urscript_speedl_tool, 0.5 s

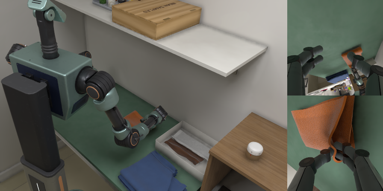R 45 1188 1318, -38 83 40, 57 55 -61, 0, tips 0 -7 146, 12 5 147, -12 6 147. L -277 1092 1607, 39 86 -34, 90 -27 34, 51, tips 0 34 145, 12 -33 147, -12 -34 147. Base. Camera 1243, 2 58 81, 100 -4 0

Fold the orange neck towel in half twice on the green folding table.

speedl(in_tool([0.000, 0.011, 0.014, -0.01, 0.01, -0.01]), a=5) # right
rq_move(255) # right
set_thumb([0.000, 0.000, 0.000]) # right
set_index([0.000, 0.000, 0.000]) # right
set_middle([0.000, 0.000, 0.000]) # right
speedl(in_tool([0.000, 0.000, 0.000, 0.00, 0.00, 0.00]), a=5) # left
rq_move(152) # left
set_thumb([0.000, 0.000, 0.000]) # left
set_index([0.000, 0.000, 0.000]) # left
set_middle([0.000, 0.000, 0.000]) # left
set_base([0.000, 0.000, 0.000])
